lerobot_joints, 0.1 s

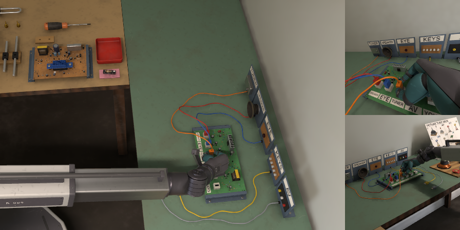R joints 21 78 259 55 -48 -13, 879 -138 53, 22 70 -67, 95 -32 -2, 0, tips 15 33 121, 16 60 122, 7 33 70, -8 29 64, -17 31 57. Torso joints 552. Base. Camera 333 -633 1396, 31 44 -84, 88 -48 7
{"j1.pos": 20.5, "j2.pos": 78.0, "j3.pos": 258.7, "j4.pos": 55.4, "j5.pos": -47.7, "j6.pos": -12.6, "grip.pos": 0, "thumb_x.pos": 15.0, "thumb_y.pos": 33.0, "thumb_z.pos": 121.0, "index_x.pos": 16.1, "index_y.pos": 60.2, "index_z.pos": 121.9, "middle_x.pos": 6.6, "middle_y.pos": 32.6, "middle_z.pos": 69.8, "ring_x.pos": -7.7, "ring_y.pos": 29.2, "ring_z.pos": 64.3, "little_x.pos": -16.9, "little_y.pos": 31.5, "little_z.pos": 56.8, "t1.pos": 551.7, "forward.pos": 0.0, "left.pos": 0.0, "turn_left.pos": 0.0}

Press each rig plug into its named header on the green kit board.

{"j1.pos": 20.4, "j2.pos": 77.8, "j3.pos": 258.9, "j4.pos": 55.3, "j5.pos": -47.7, "j6.pos": -12.7, "grip.pos": 0, "thumb_x.pos": 15.0, "thumb_y.pos": 48.7, "thumb_z.pos": 115.1, "index_x.pos": 18.4, "index_y.pos": 44.5, "index_z.pos": 118.0, "middle_x.pos": 6.6, "middle_y.pos": 32.6, "middle_z.pos": 69.7, "ring_x.pos": -8.0, "ring_y.pos": 29.4, "ring_z.pos": 63.0, "little_x.pos": -16.5, "little_y.pos": 31.0, "little_z.pos": 58.0, "t1.pos": 551.3, "forward.pos": 0.1, "left.pos": 0.1, "turn_left.pos": 0.0}
